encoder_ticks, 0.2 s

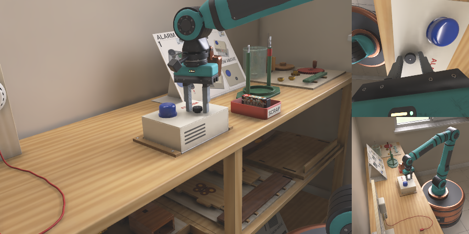R joints -3 -16 122 0 74 90, 478 22 89, 0 0 -100, 100 5 0, 40. Camera 84 771 358, 50 -80 -33, -86 -51 -6
2014,1864,3441,2049,2888,3073,40

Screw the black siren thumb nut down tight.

2013,1862,3442,2049,2884,2624,40
